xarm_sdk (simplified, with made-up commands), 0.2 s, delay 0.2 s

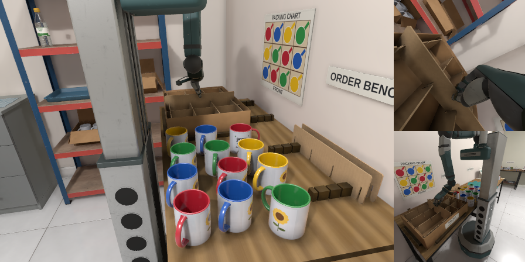R 170 471 130, 26 23 -94, -4 97 23, 0, tips 16 41 124, 21 52 125, 8 52 124. Base. Camera 66 -671 442, 7 91 -41, 99 -9 -5
arm.set_servo_cartesian([170.0, 471.4, 129.9, 166.4, 15.4, 178.8])
arm.set_gripper_position(0)
arm.move_thumb(15.7, 41.1, 123.7)
arm.move_index(21.0, 52.3, 125.2)
arm.move_middle(8.1, 52.5, 123.9)
base.move(0.0, 0.0, 0.0)

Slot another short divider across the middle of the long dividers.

arm.set_servo_cartesian([168.1, 474.3, 121.8, 168.9, 16.3, 181.0])
arm.set_gripper_position(2)
arm.move_thumb(20.6, 76.0, 103.7)
arm.move_index(18.9, 28.7, 112.9)
arm.move_middle(5.1, 42.3, 118.8)
